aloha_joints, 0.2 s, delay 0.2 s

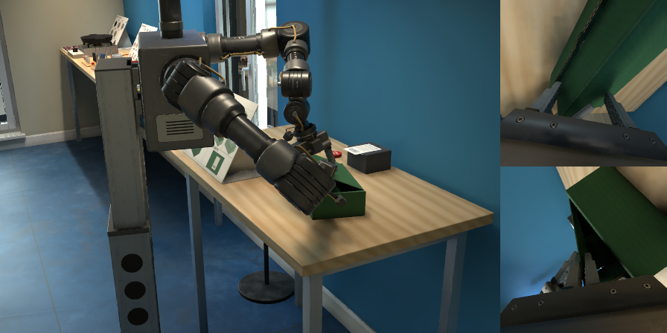R joints 53 50 -104 118 22 -12 -19, 478 -89 121, 54 81 -24, -40 0 -92, 7. L joints 97 -8 -112 104 -65 -20 128, 461 -64 120, 33 -14 -93, 91 30 27, 80. Torso joints 848. Base. Camera -18 -1619 739, 16 93 -34, 98 -18 -3
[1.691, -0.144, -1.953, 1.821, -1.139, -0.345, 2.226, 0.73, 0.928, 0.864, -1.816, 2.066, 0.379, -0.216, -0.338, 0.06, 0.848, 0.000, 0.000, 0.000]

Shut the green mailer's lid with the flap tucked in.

[1.671, -0.082, -1.913, 1.806, -1.096, -0.254, 2.165, 0.72, 0.906, 0.864, -1.818, 2.054, 0.401, -0.190, -0.374, 0.00, 0.848, 0.000, 0.000, 0.000]
